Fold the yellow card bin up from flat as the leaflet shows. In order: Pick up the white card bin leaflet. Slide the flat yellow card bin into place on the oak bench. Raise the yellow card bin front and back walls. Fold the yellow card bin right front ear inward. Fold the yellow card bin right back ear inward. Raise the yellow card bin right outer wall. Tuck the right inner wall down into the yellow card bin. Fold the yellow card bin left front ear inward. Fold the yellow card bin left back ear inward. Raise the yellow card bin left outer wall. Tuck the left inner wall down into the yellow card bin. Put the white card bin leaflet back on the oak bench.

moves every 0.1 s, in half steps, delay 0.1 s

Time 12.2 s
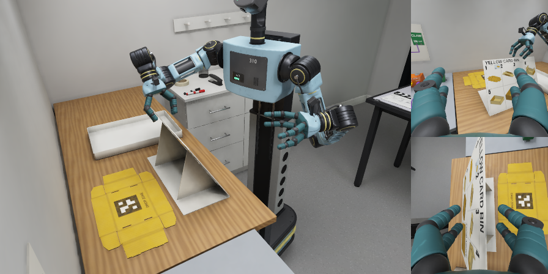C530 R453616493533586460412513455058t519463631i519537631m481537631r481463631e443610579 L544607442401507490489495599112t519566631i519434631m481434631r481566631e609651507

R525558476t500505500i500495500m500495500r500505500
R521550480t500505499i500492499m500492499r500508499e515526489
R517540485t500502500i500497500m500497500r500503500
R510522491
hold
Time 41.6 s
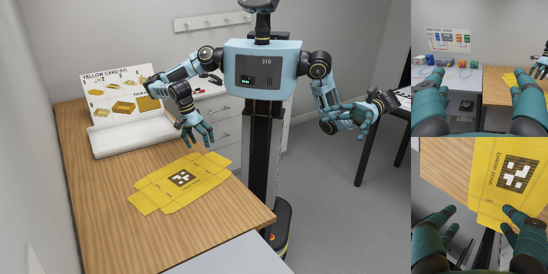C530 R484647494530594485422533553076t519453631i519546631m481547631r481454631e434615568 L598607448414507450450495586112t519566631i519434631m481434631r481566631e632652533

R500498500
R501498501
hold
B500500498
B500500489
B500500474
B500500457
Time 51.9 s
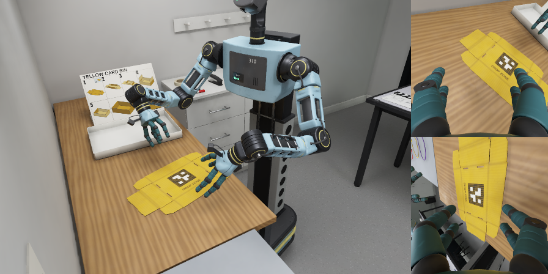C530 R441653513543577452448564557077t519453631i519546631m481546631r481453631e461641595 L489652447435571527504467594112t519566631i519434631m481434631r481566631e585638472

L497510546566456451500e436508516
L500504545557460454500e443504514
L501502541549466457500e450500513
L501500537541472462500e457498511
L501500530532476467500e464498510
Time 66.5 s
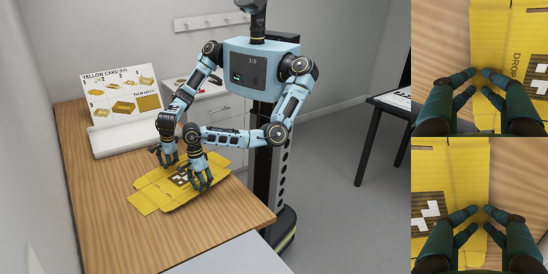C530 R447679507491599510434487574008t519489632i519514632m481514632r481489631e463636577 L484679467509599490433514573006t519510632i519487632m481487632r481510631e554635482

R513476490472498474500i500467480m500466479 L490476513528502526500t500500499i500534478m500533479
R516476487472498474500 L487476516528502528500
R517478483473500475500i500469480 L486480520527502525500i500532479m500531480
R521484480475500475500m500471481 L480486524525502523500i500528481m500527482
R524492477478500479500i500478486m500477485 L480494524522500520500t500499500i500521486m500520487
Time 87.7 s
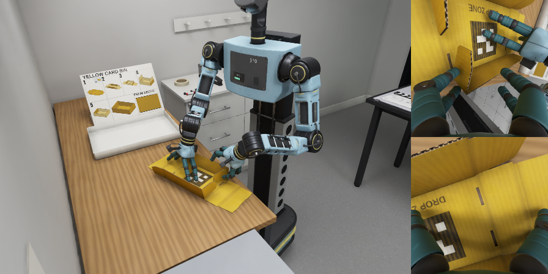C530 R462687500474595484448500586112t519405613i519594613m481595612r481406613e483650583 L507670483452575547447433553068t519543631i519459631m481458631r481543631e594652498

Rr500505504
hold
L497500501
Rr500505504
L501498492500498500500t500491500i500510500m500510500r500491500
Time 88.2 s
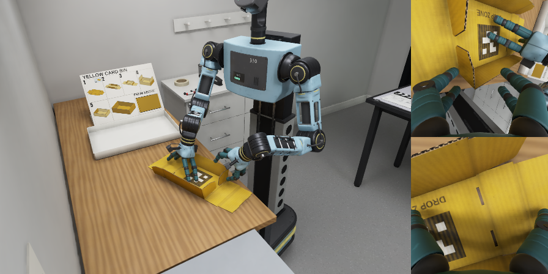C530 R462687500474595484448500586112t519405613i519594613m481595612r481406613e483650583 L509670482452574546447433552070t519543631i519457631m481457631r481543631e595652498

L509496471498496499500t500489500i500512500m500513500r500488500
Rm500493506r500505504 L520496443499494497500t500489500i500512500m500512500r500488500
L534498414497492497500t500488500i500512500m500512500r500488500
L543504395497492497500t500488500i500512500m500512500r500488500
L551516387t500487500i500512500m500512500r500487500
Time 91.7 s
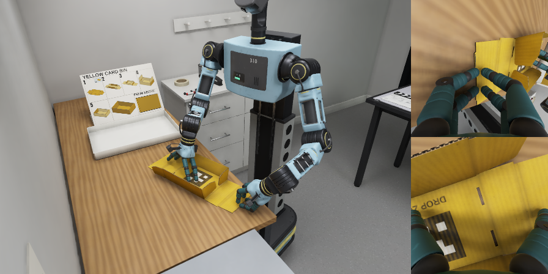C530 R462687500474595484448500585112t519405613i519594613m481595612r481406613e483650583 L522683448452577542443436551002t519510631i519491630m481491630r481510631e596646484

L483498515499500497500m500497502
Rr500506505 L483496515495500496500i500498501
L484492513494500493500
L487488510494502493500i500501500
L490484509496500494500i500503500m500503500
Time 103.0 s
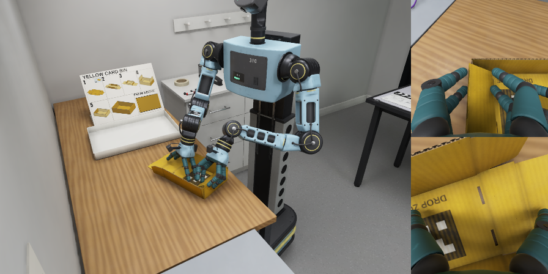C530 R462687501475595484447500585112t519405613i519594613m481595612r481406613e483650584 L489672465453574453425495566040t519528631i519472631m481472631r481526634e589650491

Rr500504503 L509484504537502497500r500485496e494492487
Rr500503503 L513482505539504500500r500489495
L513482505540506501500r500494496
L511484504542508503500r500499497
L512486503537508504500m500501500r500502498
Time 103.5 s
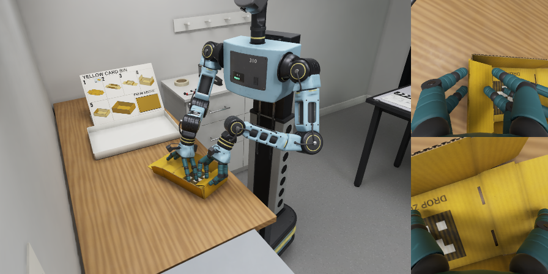C530 R462687501475595484447500585112t519405613i519594613m481595612r481405613e483650584 L491669466452584474427478565040t519528631i519472631m481471631r481515630e589649489

L510490502533506504500r500505500
Rm500491508 L508492501525504503500m500503500r500507500
L506496500518504503500r500507501
L503498499510502502500r500508501
Lm500503500r500507501
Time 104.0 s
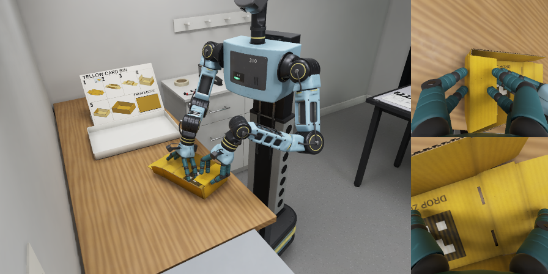C530 R462687501475595484447500585112t519405613i519594613m481595612r481405613e483650584 L493667467449586494430463562040t519528631i519472631m481471631r481523630e589649488

Rr500504503 L500500500502500501500r500506501
Rm500490508 Lr500505501
Lr500503501
Lr500502501
Lr500501501
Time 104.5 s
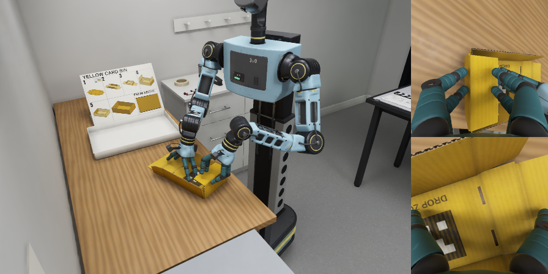C530 R462687501475595484447500585112t519405613i519594613m481594613r481406613e483650584 L493667467449586495431462561040t519528631i519472631m481472631r481530631e589649489

hold
Rr500502502 L498502499r500500501
Lr500499500
hold
Lr500498500
Lr500498500
Lr500497500
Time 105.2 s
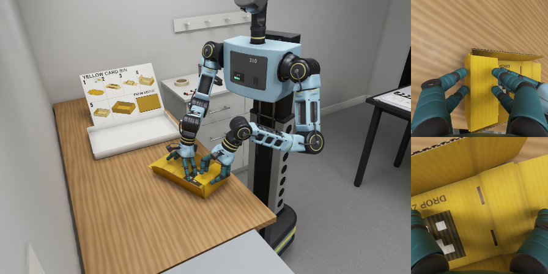C530 R462687501474595485447500585112t519405613i519594613m481594613r481405612e483650584 L493667467449586495431463561040t519528631i519472631m481472631r481530632e589649489

hold
L497504501493498497500
Rm500492507 L495508502479496494500r500497499
L490510503464492492500m500501499
Rr500504504 L487512501454492491500
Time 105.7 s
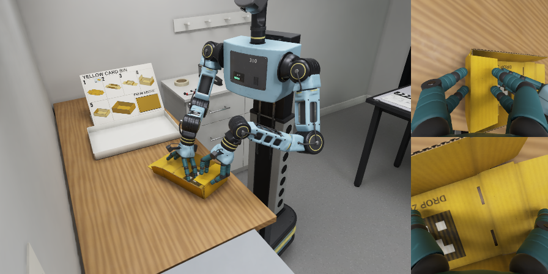C530 R462687501474595484447500585112t519405613i519594613m481595612r481405612e483650584 L493668467451586485428470563040t519528631i519472631m481473631r481528631e589649489

L485512500452494490500
L483514500451496487500
L486516499451496487500e482500497
Rr500505504 L486516499452498490500
L490512498460500493500m500501500r500500501
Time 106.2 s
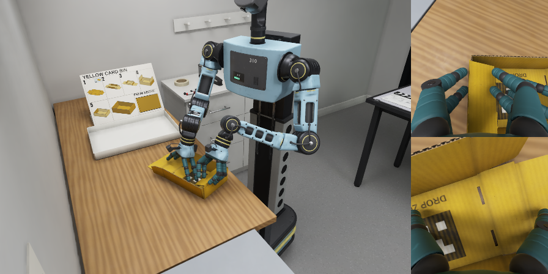C530 R462687501474595484447500585112t519405613i519594613m481595612r481405612e483650584 L490671466459579454425499566040t519528631i519472631m481472631r481527631e586649489

hold
Rm500490508 L496504499r500501500
hold
Lm500501501
hold
Rr500503503 Lt500495500i500504500m500500501
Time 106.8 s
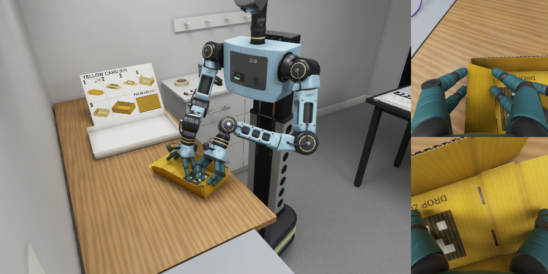C530 R462687501474595484447500585112t519405613i519594613m481594613r481406613e483650584 L489671466460574446425507566040t519528631i519472631m481472631r481528631e585649489

L499504497497500501500
L499504497497500503500t500495500i500504500m500500499
L501506498495500502500t500495500i500501500
L501506496497500503500t500495500i500499500
Rr500505504 L500508494497500503500t500495500
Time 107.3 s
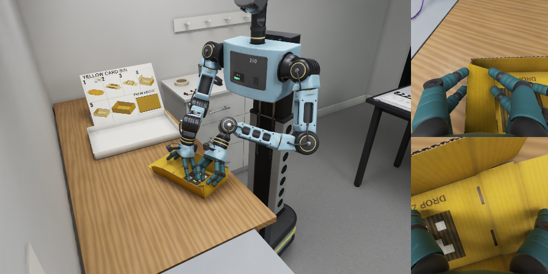C530 R462687501474595485447499585112t519405613i519594613m481594613r481404612e483650583 L489672465459572445425507566029t519520631i519475631m481472631r481528631e586650490

Rm500492507 L500508494496500505500t500495500
L501510492494500504500t500495500r500500501
Rr500505504 L501510492494500504500t500495500r500500501
L501508492495500502500t500495500
Rr500504503 L501508492495500502500t500495500
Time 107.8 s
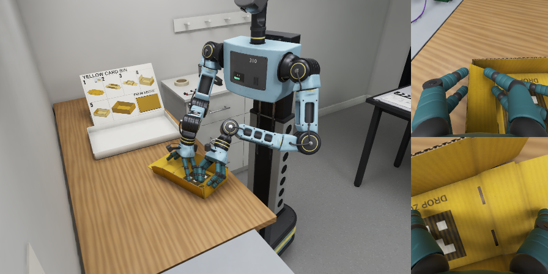C530 R462687501475595484447501585112t519405613i519594613m481595612r481406613e483650584 L490673464456569443425507566023t519513631i519474631m481472631r481530631e588650490

Lt500495500r500499500
Rr500503503 Lt500495500
Lt500495500r500499500
Rm500490509 Lt500499500i500502500m500501500r500498500
Lt500499498i500505499m500505499r500494499
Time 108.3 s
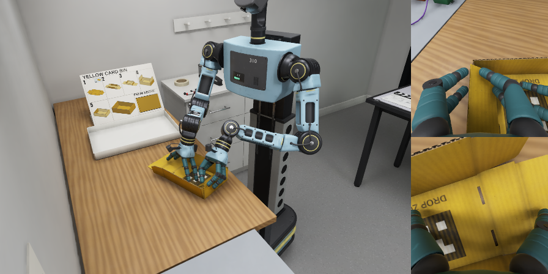C530 R462687501474595484447500585112t519405613i519594613m481595612r481405612e483650584 L490673464455568442425507566015t519506631i519474631m481472631r481532631e589650490

hold
Lt500499499
Rm500490508r500505504 Lm500502500
Rm500489508
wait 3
Rm500491507
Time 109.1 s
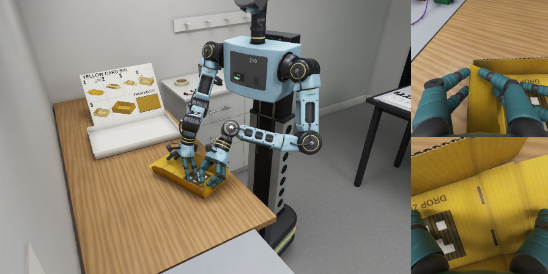C530 R462687501474595484447500585112t519405613i519594613m481594613r481406613e483650583 L490673464455568442425507566012t519505630i519477630m481476630r481531630e589650490

hold
hold
Rm500492507
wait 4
Rm500490508
hold
Rr500503503
hold
Rr500503503
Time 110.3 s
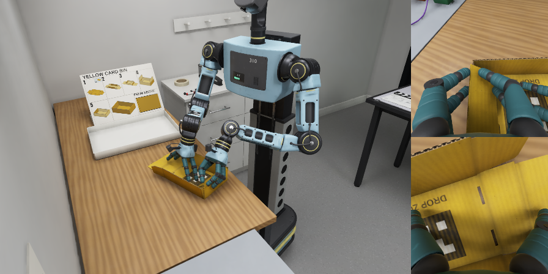C530 R462687501474595484447500585112t519405613i519594613m481594613r481405612e483650583 L490673464455568442425507566012t519505630i519477630m481476630r481531630e589650490

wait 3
Rr500506505
R501504498 L499502497501500498500t500502501i500501500
R500484500498498499500 L499494504504500495500t500511501i500499500m500498500r500496500
R500456500498494499500m500493506 L497490507507500492500t500519502i500496501m500496501
R500424500499490502500 L499490508510498491500t500520501i500495501r500497501
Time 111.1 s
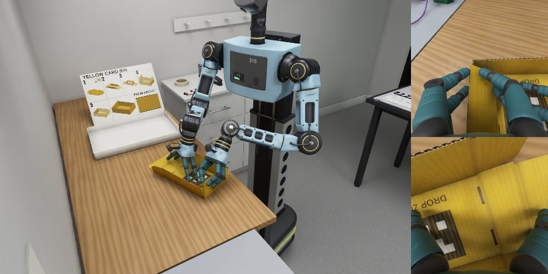C530 R462685501475595485447500585112t519405613i519594613m481590616r481408615e483650583 L489672464456570443425507566019t519511631i519476630m481475630r481531630e588650490

R503412499502476501500m500502499r500499499e474484485 L501492509508498490500m500497501r500497501
R507424498504458501500m500506495r500497497e465480486
R509446495506442500500m500507494r500496497 Lr500497500
R509464493507434498500
R509476493507432498500
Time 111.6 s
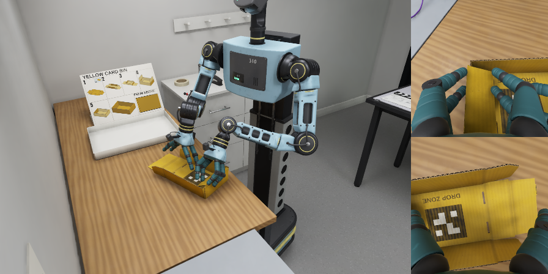C530 R463671500478596480427498568112t519405613i519594613m481593614r481407614e476646581 L489671465460574446425507566040t519528631i519472631m481471631r481529631e585650490

R509484493507432498500
R509490493507432498500 Lm500502500
R509492493507432498500
R509494493507432498500
R509496493507432498500 Lm500502499
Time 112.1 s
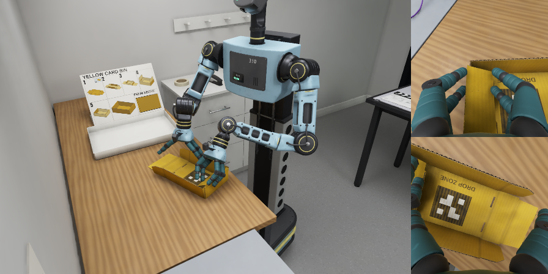C530 R465668498490597478403496524112t519405613i519594613m481594613r481405613e471643581 L489671465460574446425507566040t519528631i519472631m481471632r481528631e585650490

R509498493507432498500 Lm500503499r500497499
R509500493507432498500e472476489
R509500493507432498500
R509502493506432500500
R509504493507432498500
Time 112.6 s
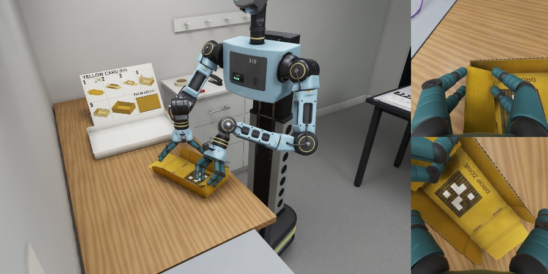C530 R467668496500598481402496479112t519405613i519594613m481594613r481405613e466639579 L489671465460574446425508566040t519528631i519472631m481471631r481528631e585650490

R510506491507432498500 Lm500504500
R509508493507436498500 Lm500504500
R509510493506442500500 Lm500504500
R506512496504454500500 Lm500504499
R505518498503468499500
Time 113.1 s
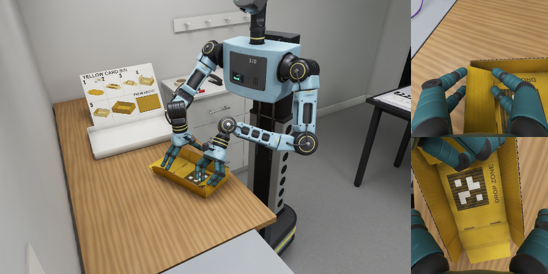C530 R469670494509599489426499433112t519405613i519594613m481594613r481405613e463634574 L489671465460574446425508566040t519528631i519472631m481471631r481529631e585650490

R503516499501480498500
R504512501500490500500 Lm500504499
Lr500496500
hold
hold
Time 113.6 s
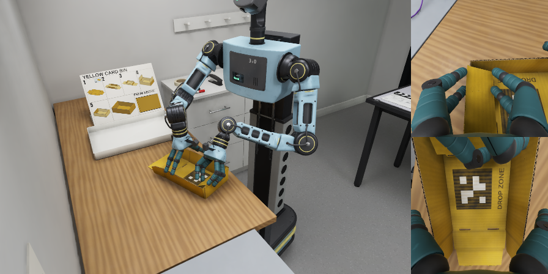C530 R469672494511599491435500424112t519405613i519594613m481594613r481405613e463634574 L489671465460574446425508566040t519528631i519472631m481471631r481529631e585650490

Lr500496499
hold
L501498503m500505499
hold
L503496503
hold
Lr500495499
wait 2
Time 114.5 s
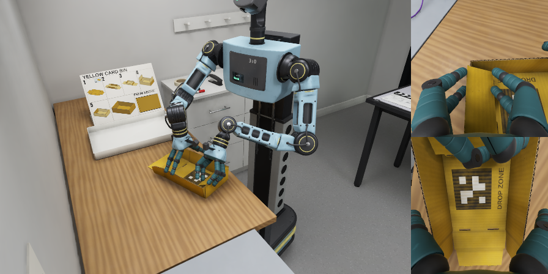C530 R469672494510599491434500425112t519405613i519594613m481594613r481405613e463634574 L489671465460574446425507566040t519528631i519472631m481472631r481529631e585650490

R506504502500498500500
R509510504
R509516504500496500500 Lr500494499
R505518504500498500500
R503514503
R501510503
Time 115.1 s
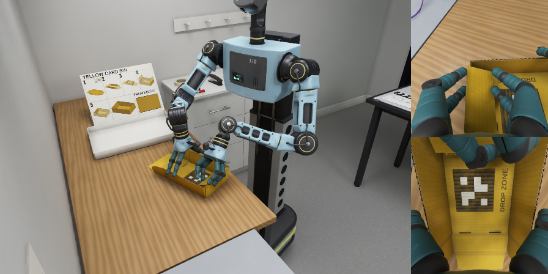C530 R470675494511599491436500424112t519405613i519594613m481595612r481405613e464635574 L489671465460574446425507566040t519528631i519472631m481472631r481529631e585650490

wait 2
Rm500498502
hold
Lr500493499
Rm500497503r500501501
Rt500506504i500494504m500498501
hold
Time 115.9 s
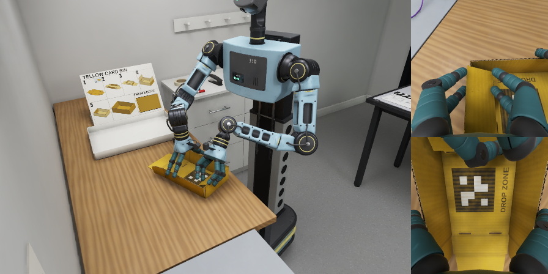C530 R470676494510599491436500424112t519407614i519593614m481595612r481405612e464635574 L489671465460574446425507566040t519528631i519472631m481472631r481529631e585650490

Ri500501500m500499501 Lm500505500
Rt500500501i500497503m500497503r500506505
Rt500499500i500495505m500496504r500507506
Rt500502501i500491506m500492506r500508506 Lm500506499
Rt500504503 Lm500507499
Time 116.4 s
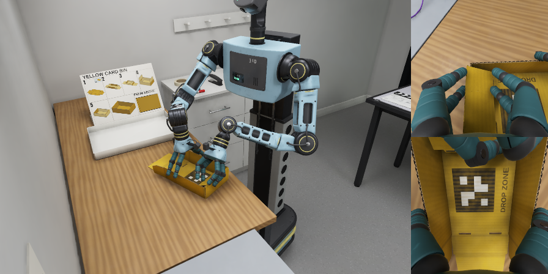C530 R470676494510599491435500424112t519411617i519589618m481591616r481409616e464635574 L490671465460574446425507566041t519528631i519471631m481471632r481528631e585650490

Rt500503502
Rr500504503
hold
Lm500507498
Lm500508498
hold
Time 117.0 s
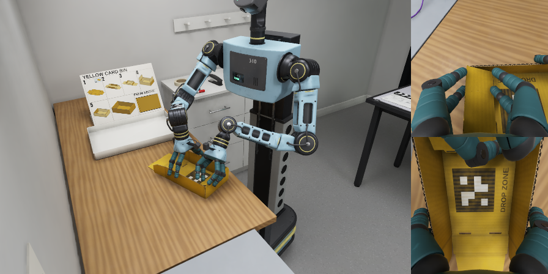C530 R470676494510599491435500424112t519413619i519584620m481587618r481412618e464635574 L490671465460574446425507566041t519528631i519471631m481471632r481528631e585650490

hold
L507506494497500503500t500494500i500506500m500502500r500498500
Rm500499501 L513514488494498504500m500501500r500499500
L514520486493498508500t500494500i500501500
Rt500503502i500495503m500496503r500505504 L509520488491498507500t500494500r500499500
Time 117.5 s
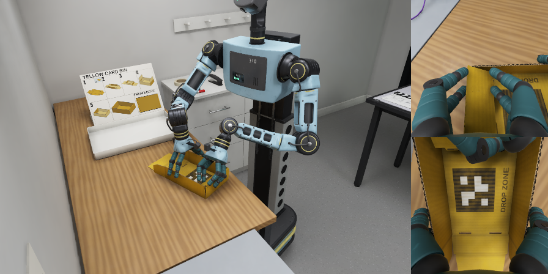C530 R470675494510599491435500424112t519414619i519584620m481587618r481412618e464635574 L491673464459572444424507565032t519523631i519474632m481472631r481529631e588650490

L503518493491500507500t500497499i500506499m500506499r500493499
L500514494490500505500t500496498i500510497m500510498r500489498
L501508498492500503500t500496498i500512497m500511497r500488497
Rt500501500 L501504498t500496499i500508498m500508498
Lt500496500i500507499m500506499r500490498
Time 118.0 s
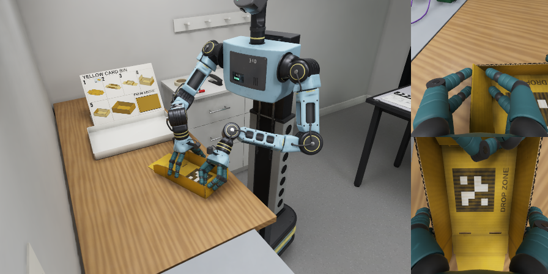C530 R470675494511599491435500424112t519416621i519583621m481586619r481413619e464635574 L491675463456567440424508564019t519517630i519481630m481481629r481524630e590650491

Lt500496499i500508498m500505499r500489498
Lt500495499i500509498m500506499r500488498
Rr500503502 Lt500496499i500510497m500507498r500487497
Ri500498501m500498501r500502501 Lt500496499i500511497m500508498r500486496
Rt500499499i500499500m500499500r500501500 Lt500507502i500498501m500496502r500497500
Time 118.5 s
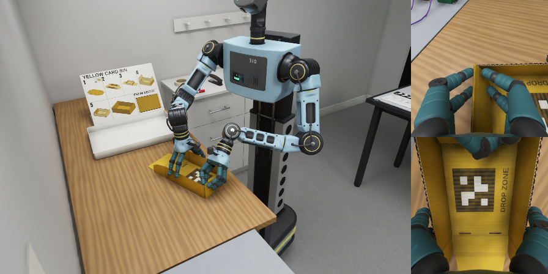C530 R470675494510599491435500424112t519416620i519583621m481586619r481414619e464635574 L491675463456567440424508564010t519510628i519484630m481485629r481521631e591650491

Rt500498499i500501500m500501500r500500499 Lt500508503i500497502m500495503r500496501
Rt500498499i500501500m500501500 Lm500495503
Rt500498499i500501499m500501499r500499499 Lt500501501i500498501m500498501r500498500
Ri500502498m500499500r500501500 L501502496498500499500t500495500i500500499m500505500r500500499
R502500501i500502498m500498501r500499500 L502500501500500500500i500501499m500507499
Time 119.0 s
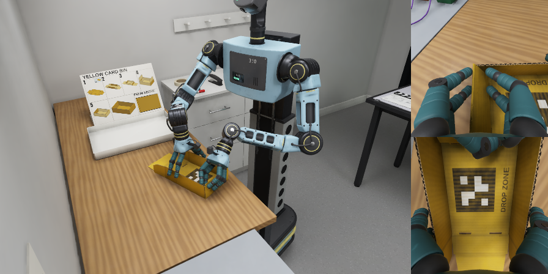C530 R470676494511599491435500424112t519413619i519585619m481588618r481414619e464635574 L491675463456567440424508564019t519516631i519480632m481482632r481521632e590650491

Rr500499500 Lt500495500
Rm500498501r500499500 Lt500495500m500501500
Rr500501500 Lt500495500r500499500
Ri500501500m500498501r500502501 Lt500495500m500501499
Lt500495500
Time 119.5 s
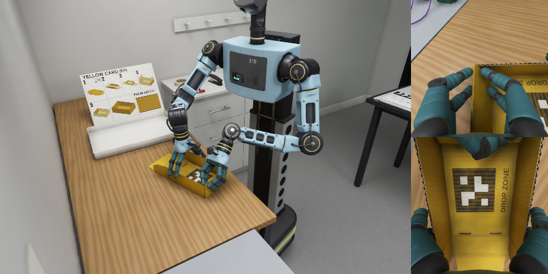C530 R470676494511599491435500424112t519413619i519586619m481586619r481413618e464635574 L491675463456567440424508564010t519508631i519481631m481484632r481522631e591650491

L501502498497500501500t500497498i500506498m500509497r500493498
L500506494496500500500t500491494i500518493m500520491r500481493
Rr500502501 L503508493495500502500t500484490i500528487m500531484r500470487
L504510495495500502500t500482489i500530484m500532481r500468484
L504510495495500502500i500528486m500530483
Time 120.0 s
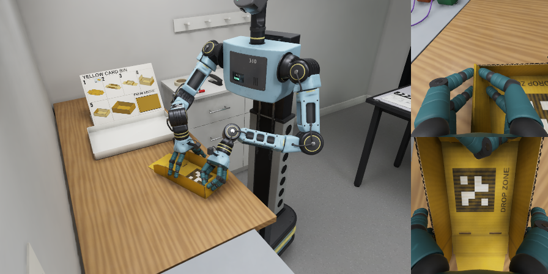C530 R471676494511599491436500424112t519413619i519587619m481586619r481414619e464635574 L491676462455565439424508564003t519505629i519486630m481488630r481519630e591650491

R500500500 L503510497497500501500r500470485
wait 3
Rr500500499
Rm500500499
hold
Rr500498499
Rm500501499
Rm500502499r500498499
hold
Rm500502499 L503508497497500501500t499486493i500522489m500524488r500475489
L503508497491500505500t499490495i500516493m500518492r500481493
